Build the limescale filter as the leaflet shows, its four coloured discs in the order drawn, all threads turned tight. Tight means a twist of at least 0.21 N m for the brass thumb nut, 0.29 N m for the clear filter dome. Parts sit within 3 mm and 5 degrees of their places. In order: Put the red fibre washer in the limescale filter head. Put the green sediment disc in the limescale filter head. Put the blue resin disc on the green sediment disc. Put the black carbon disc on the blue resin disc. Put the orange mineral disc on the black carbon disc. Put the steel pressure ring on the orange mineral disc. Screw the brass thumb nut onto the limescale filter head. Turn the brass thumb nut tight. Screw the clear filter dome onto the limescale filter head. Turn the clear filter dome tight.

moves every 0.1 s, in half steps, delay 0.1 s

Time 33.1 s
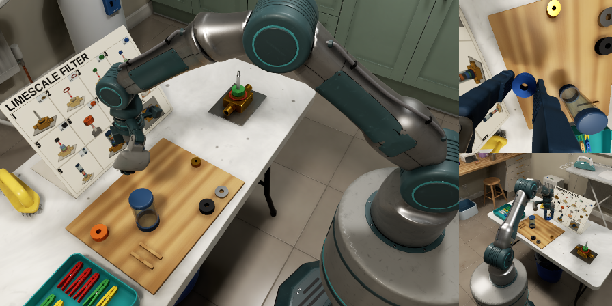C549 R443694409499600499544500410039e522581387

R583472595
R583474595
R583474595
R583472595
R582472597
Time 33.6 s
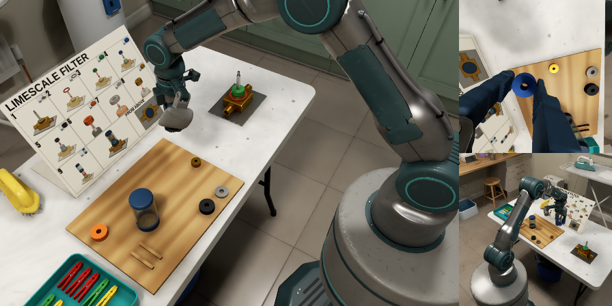C549 R463688433500600499544500410039e536572398

R583474595
R581474594
R581472596
R582472597
R581476594
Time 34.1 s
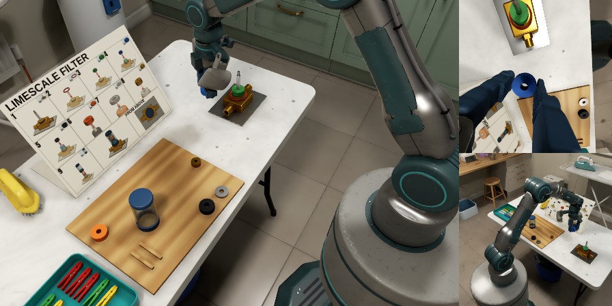C549 R485681459500600499544500410039e549568408

R581484591
R573496584
R550512557
R526522530
R509518509
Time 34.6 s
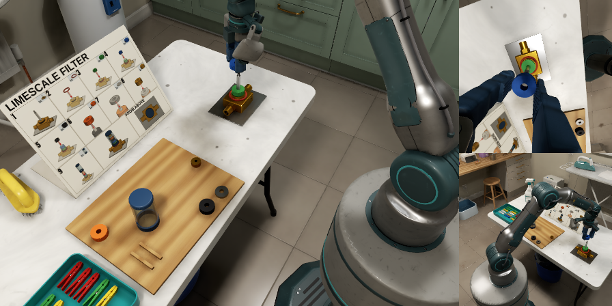C549 R505678484500600499544499410039e557570419

hold
hold
hold
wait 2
R499498497
R498498495
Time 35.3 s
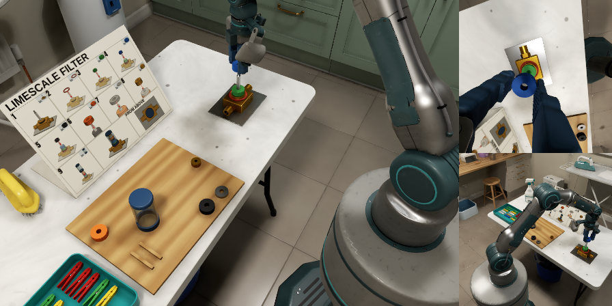C549 R507681487501600500544500410039e557571420

hold
hold
hold
R503508499
R503518499
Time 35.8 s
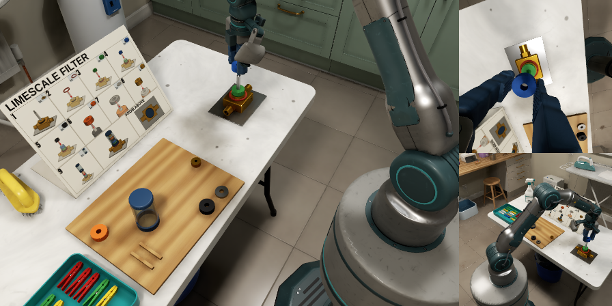C549 R507681486500600500544500410039e557571420

R501524498
R501526498
R501532498
R501538498
R501548498
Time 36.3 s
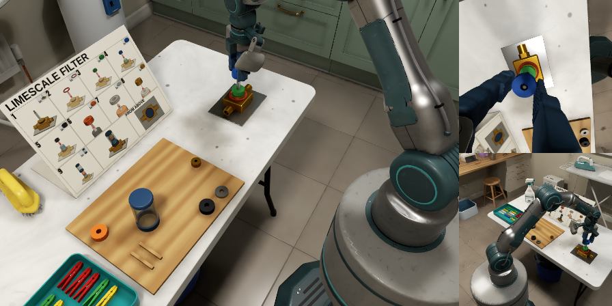C549 R507689486501600500544500410039e555573422

R501552498
R501542498
R501524498
R501508498
hold
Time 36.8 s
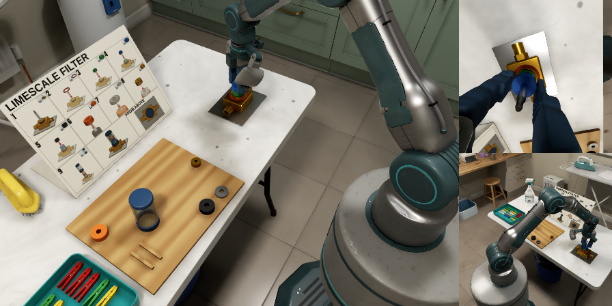C549 R507700486501600500544500410039e553578426

R501500498
hold
R501500498500500500511
hold
hold
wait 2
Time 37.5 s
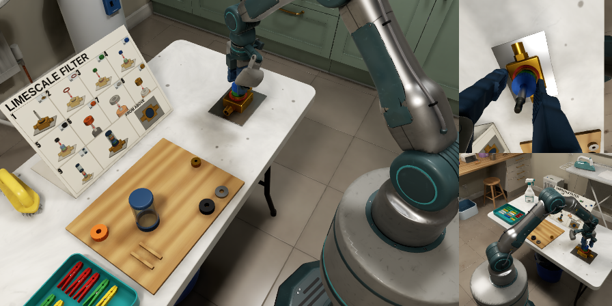C549 R507701486500600500544500410050e553579426

hold
R502482496
R501462494
R501426489
R499404479500500500505
R489418444
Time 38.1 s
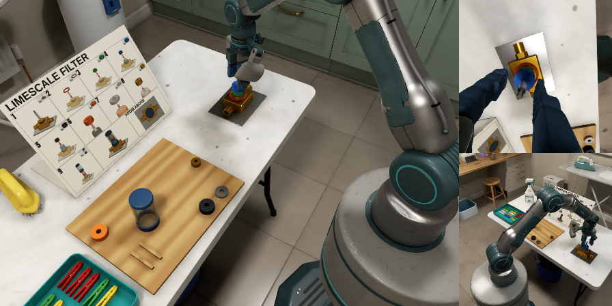C549 R507693485500600500544500410050e555574422

R481452405
R476484384
R474506379
R475516377
R475516377
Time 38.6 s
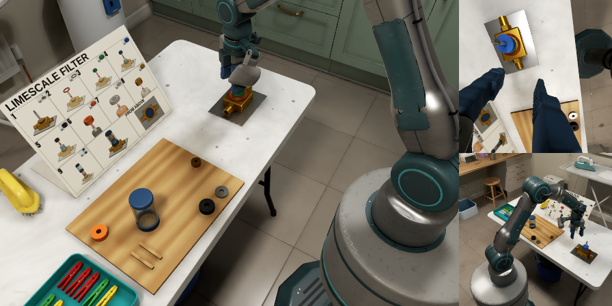C549 R502682461500600501544501410055e557562406

R477514378
R477516378
R476516380
R476516380
R477516378
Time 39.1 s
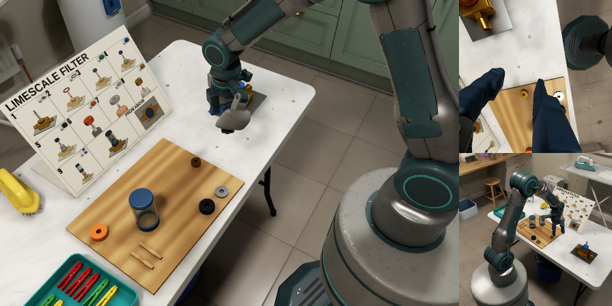C549 R496686431500600501544501410055e554557391

R477516378
R476518380
R475522381
R479538392
R482550409
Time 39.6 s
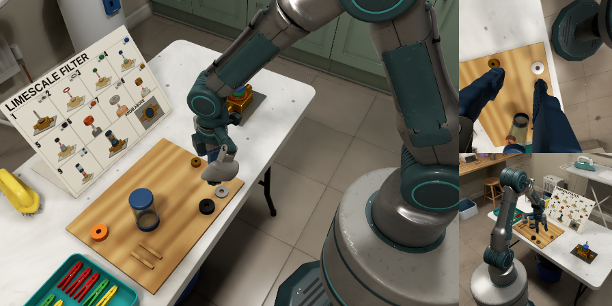C549 R488692395500600501544501410055e549557377

R489550444
R497542474
R501522494
R501506498
R503498499
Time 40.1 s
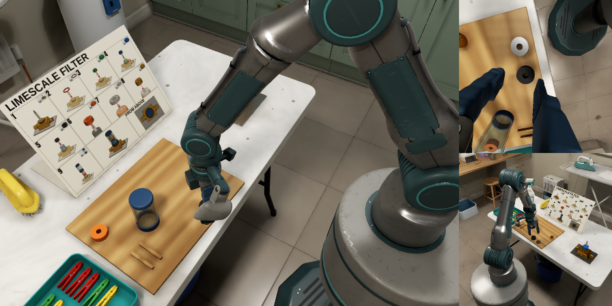C549 R485704381500600500544500410055e540562373

hold
hold
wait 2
R504498502
hold
hold
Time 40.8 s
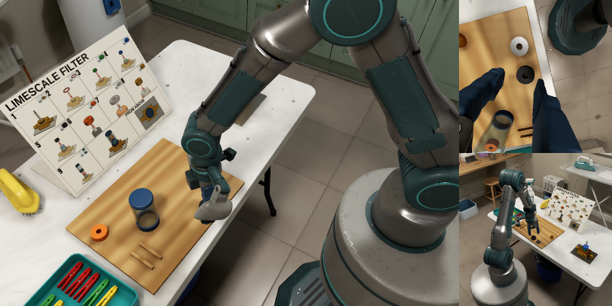C549 R486704381500600500544500410055e540562373

hold
R504512502
R504530502
R504542502
R504544502
R503534504
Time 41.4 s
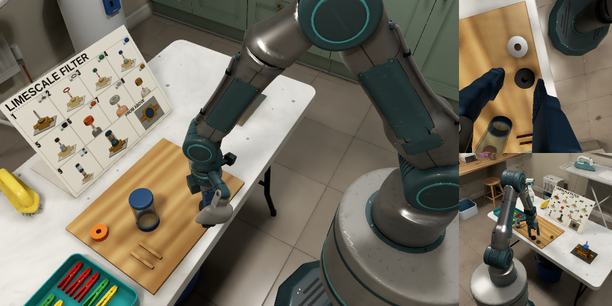C549 R486710382500600500544500410055e536565374

R500520504
R501508503
hold
hold
R503498499502500501479
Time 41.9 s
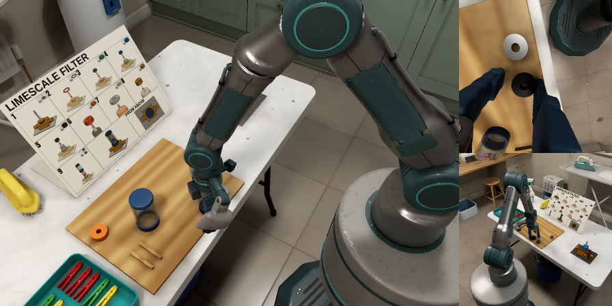C549 R486716382500600500544500410055e532568375

hold
hold
hold
hold
hold
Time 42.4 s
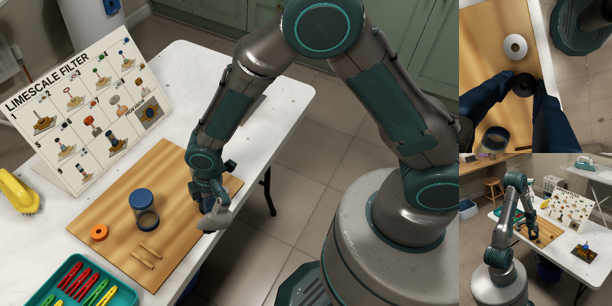C549 R486716382500600500544500410039e532568375

R502498501500500500492
hold
hold
R502480501
R505458507
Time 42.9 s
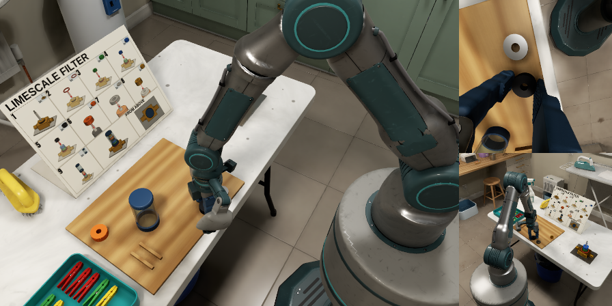C549 R486716382500600500544500410039e532568375

R511438537
R517428570
R522436597498500499500
R524452611
R525462619
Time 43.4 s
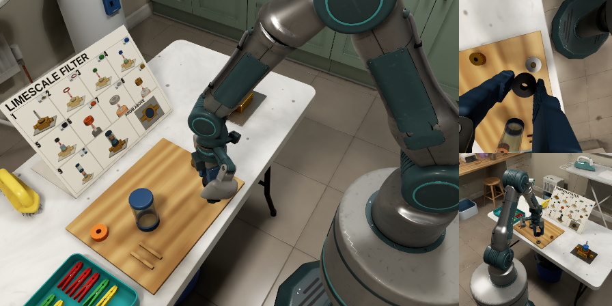C549 R489701396499600499544500410039e544560380

R527462619
R529462620
R527464621
R527464621
R527464621
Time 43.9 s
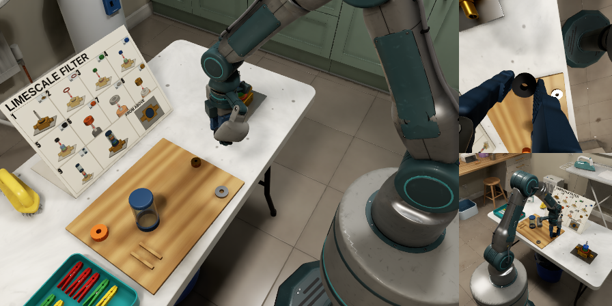C549 R495691429500600499544499410039e553559393

R528464619
R528464619
R527464621
R527466621
R526476618
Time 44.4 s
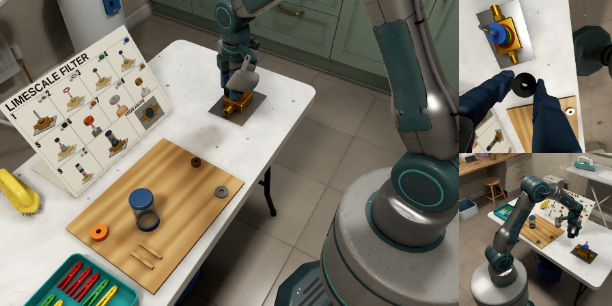C549 R501682459500600499544499410039e557562407

R524486609
R518506575
R511520538
R503516512
R499504502502500501500
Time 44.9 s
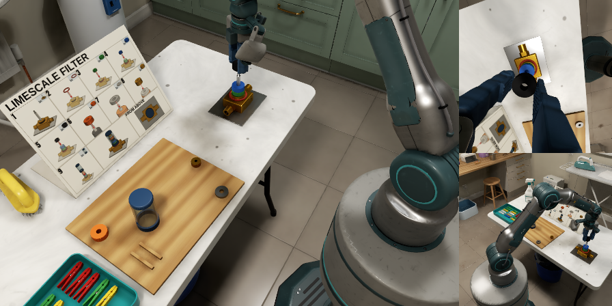C549 R507680485500600499544499410039e558570419

hold
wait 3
R500498496
hold
hold
hold
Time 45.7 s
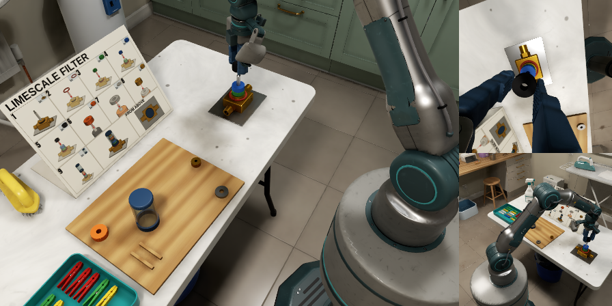C549 R507681486500600500544500410039e557570419

R499508497
R499520497
R501528498
R501530498
R501540498
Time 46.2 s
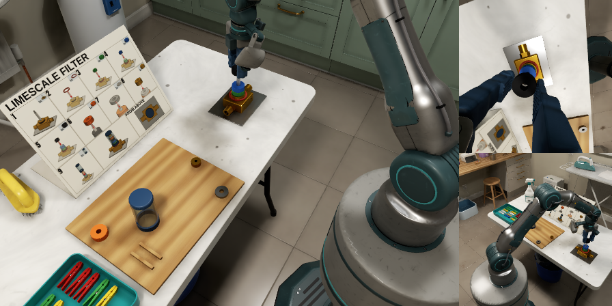C549 R507685486500600500544500410039e556572421

R501546498
R501542498
R501530498
R501512498
hold
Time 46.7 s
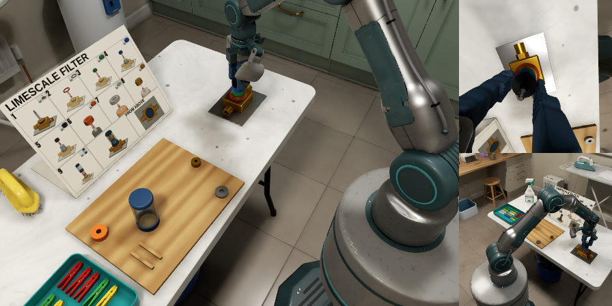C549 R507697486500600500544500410039e554576424

hold
R501498498500500500511
hold
hold
hold
hold
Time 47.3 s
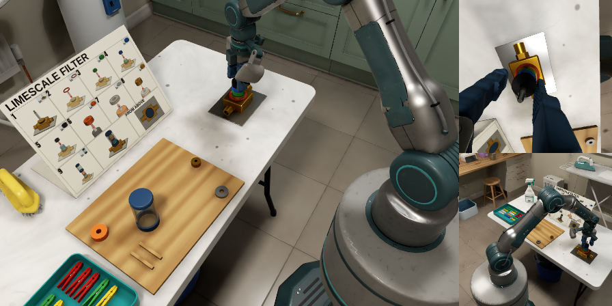C549 R507697486500600500544500410050e554576424

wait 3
R500480496
R494462488500498500505
R468450469500496500500
R437452447500494500500
R412472430500490500500
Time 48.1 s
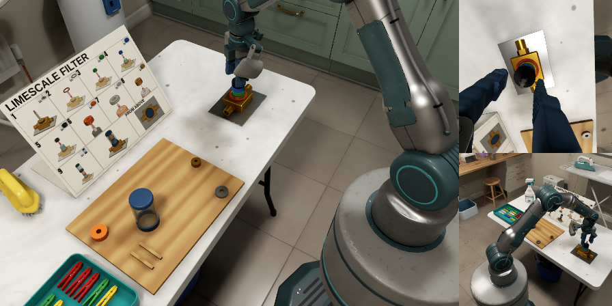C549 R506692484500600500545500411050e554573421

R403494423500488500500
R400508421500488500500
R400508422500488500500
R402506418499488502500
R406506417499488502500
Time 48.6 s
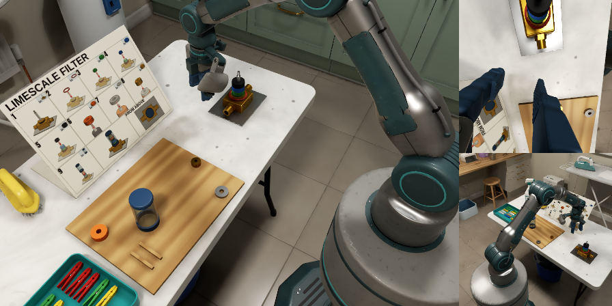C549 R481688465501600500553500415055e541575411

R410506411499488502500
R414508406499486502500
R421508402499486502500
R426508400499488502500
R431508395500488503500
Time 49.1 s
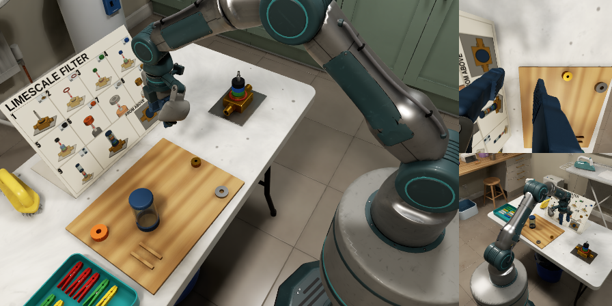C549 R455691440501600500563500422055e528581400

R438508391499488502500
R445506388499488501500
R451508385499488501500
R457506382499488501500
R460506381499488501500
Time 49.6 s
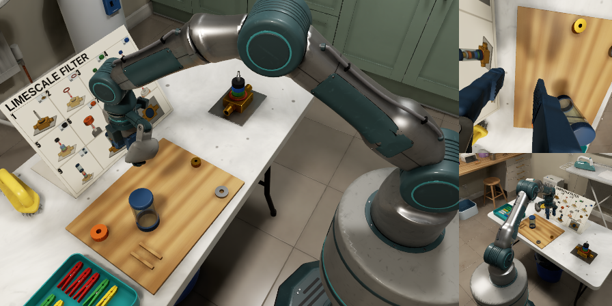C549 R437694410501600500572500430055e518586385

R462506380499488501500
R463508380499488501500
R463516385498488501500
R467524395498488501500
R479530430
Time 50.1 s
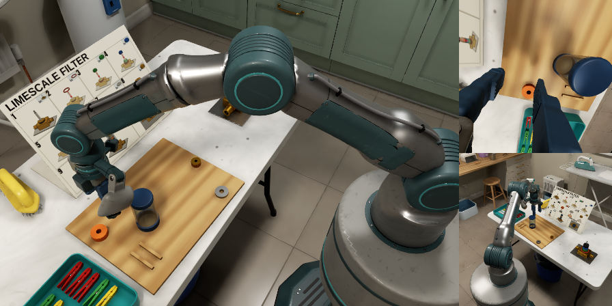C549 R426697377500600500579500439055e511593369

R490528465
R497516490
hold
hold
hold
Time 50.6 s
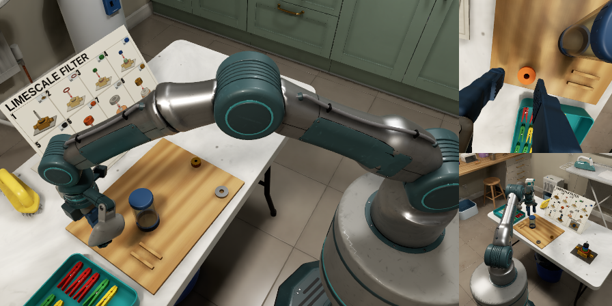C549 R421704364500600500582500442055e508598364

R503498500
hold
R504498502
R507496503
hold
R503496500
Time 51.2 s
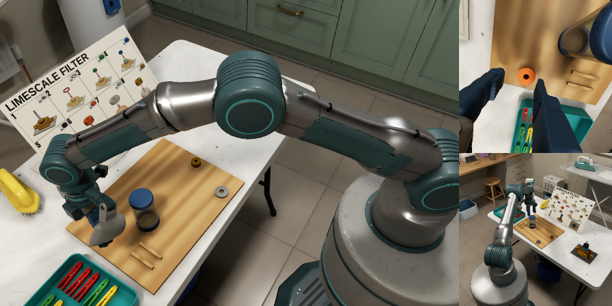C549 R422704364500600500582500442055e508598365

hold
hold
R503512500
R504528499
R503542498
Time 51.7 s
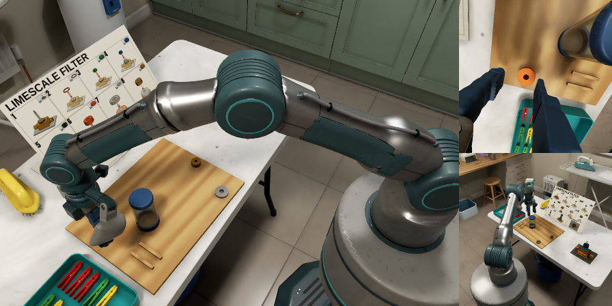C549 R422705364500600500582500442055e508598365

R502544499
R501536502
R500520503
R501506502
hold
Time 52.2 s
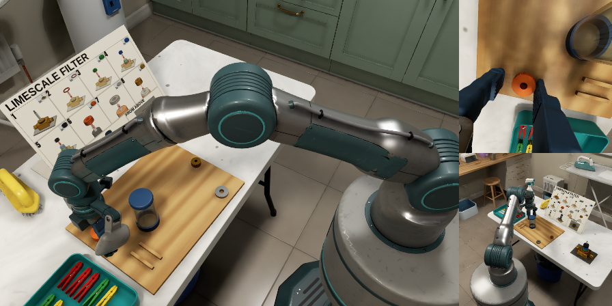C549 R422715364500600500582500442055e505604365

R502496499500500500479
hold
R503498500
hold
hold
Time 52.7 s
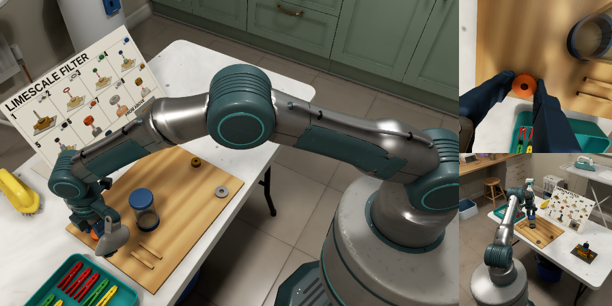C549 R421716364500600500582500442039e505604365

R503496500501500502493
R503496500501500502504
hold
hold
hold
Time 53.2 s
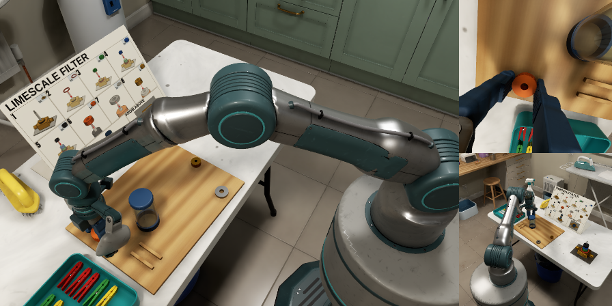C549 R422715364500600500582500442038e505604365

hold
hold
hold
R502496499
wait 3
R503476500
R503452500
R504418499
R506392501
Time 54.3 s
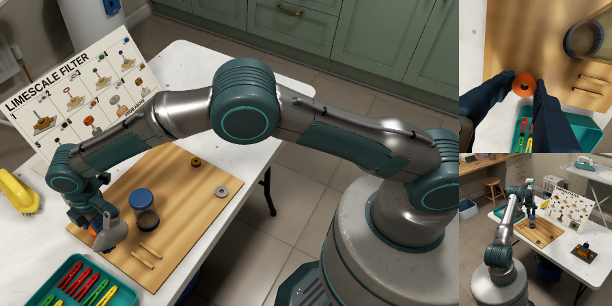C549 R421711364499600500582501442038e506601365

R512378513
R525386531
R546418561499506498500
R566454588499512498500
R574478602500514497500
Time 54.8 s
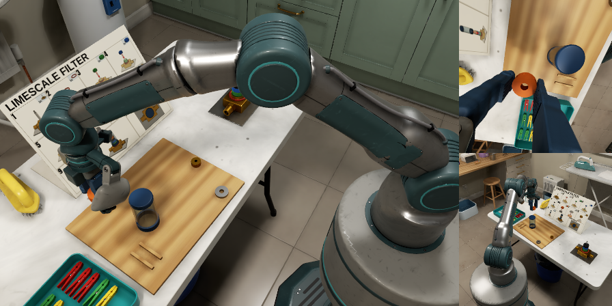C549 R428682374499600500580500440038e516585368

R577488605502514499500
R577494605502512499500
R577494605501512499500
R576496604501512499500
R577494603501512499500
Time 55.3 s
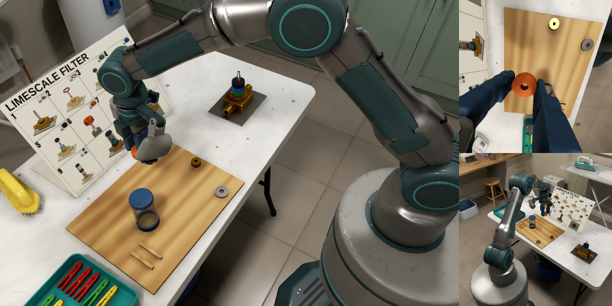C549 R449680403500600500572500430038e529572381

R577494604501514499500
R577494605501514499500
R576494605501512501500
R575494603502512501500
R578494604501512498500
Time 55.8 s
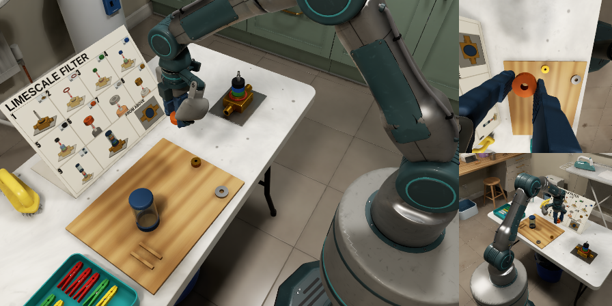C549 R467680429499600499564500423038e541566393

R576494604501512498500
R576496606501512498500
R576494604501512498500
R576494606503512499500
R576496605503514499500
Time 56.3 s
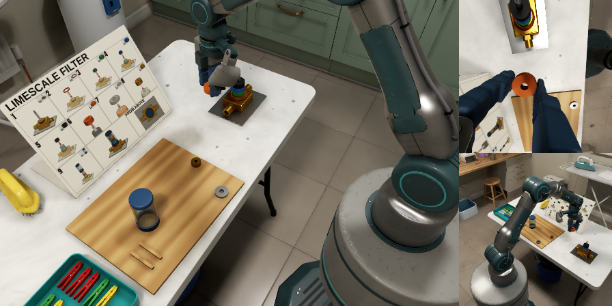C549 R489679461500600499553499415038e550566406

R575498601501514498500
R567502593501514498500
R550508569
R529514541
R512508517
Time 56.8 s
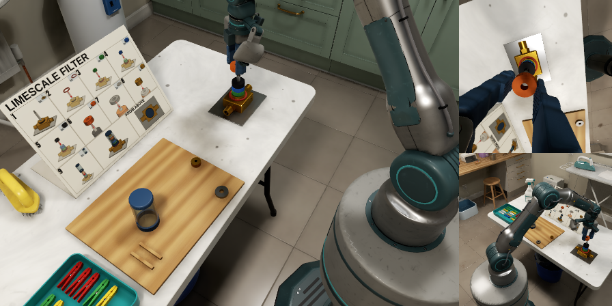C549 R506680485500600499544499410038e557570418

hold
R499496497502500501500
hold
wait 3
R500498496
hold
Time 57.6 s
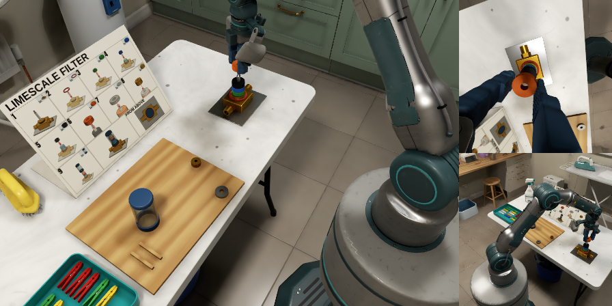C549 R507681487500600500544500410038e557571420

R499498497
hold
hold
hold
R502506496
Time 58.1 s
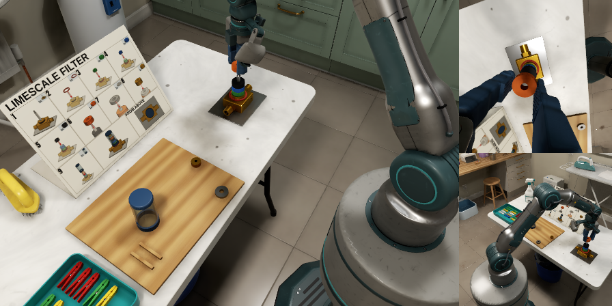C549 R507681486500600500544500410038e557571420

R502516496
R501524498
R500526500
R501528498
R501530498
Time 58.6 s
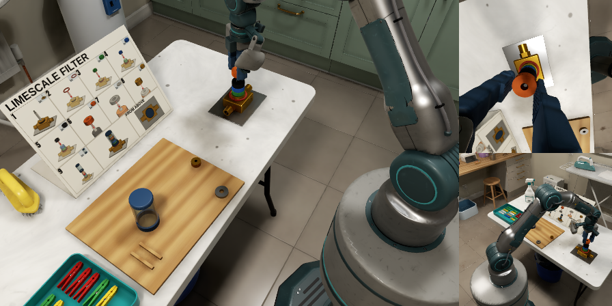C549 R507687486500600500544500410038e556573421

R501526498
R501520498
R501510498
hold
hold
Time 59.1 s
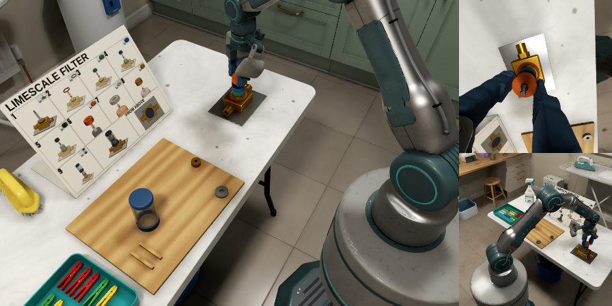C549 R507693486500600500544500410038e555575423

R501500498500500500512
hold
hold
hold
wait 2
R502484496
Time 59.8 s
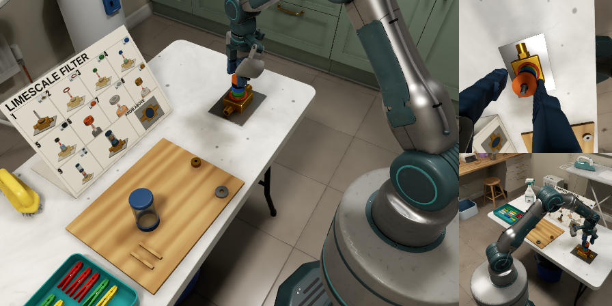C549 R507693486500600500544500410050e555575423

R502464492
R501434480
R497418465500500500495
R492442429498500499500
R488484396496500498500
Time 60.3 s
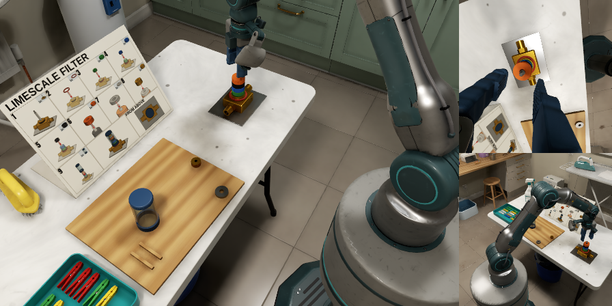C549 R506681482500600500544500410050e558568417

R483514383495500497500
R483524383495500497500
R484530384495500497500
R486530383
R486528383496500498500
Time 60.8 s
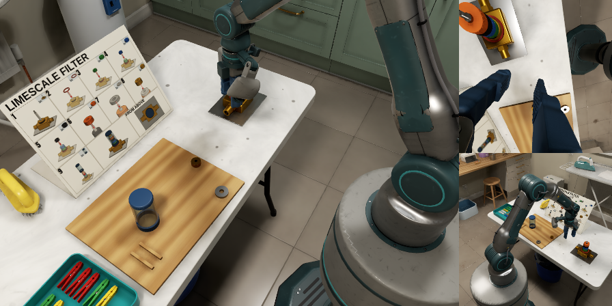C549 R502684452502600497544497410045e557561403

R485528383495500498500
R487530384
R486530384494500499500
R486530384
R486532387494500499500
